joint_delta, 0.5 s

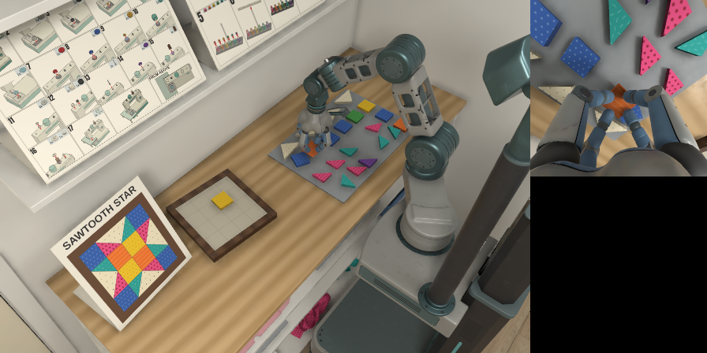R joints 54 -58 25 110 0 44 -86, 527 -115 62, 0 0 -100, 2 100 0, 29, tips 0 -24 158, 24 0 158, 0 25 158, -24 0 158. Torso joints 531. Base. Camera -103 852 1229, 43 -49 -76, -76 -65 -1

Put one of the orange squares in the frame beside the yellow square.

R325499536422494543705485t500504498i494500497m500494497r506500497 B500500500
